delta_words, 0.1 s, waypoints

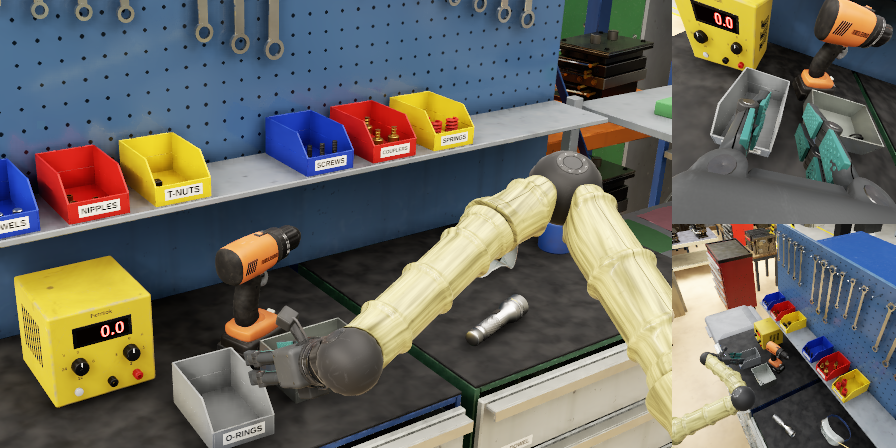R -79 753 1241, -48 47 74, 84 0 55, 45. Camera 877, 1 39 92, 100 -2 0

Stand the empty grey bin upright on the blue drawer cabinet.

R right 11 up 29 near 18 tipaway 0
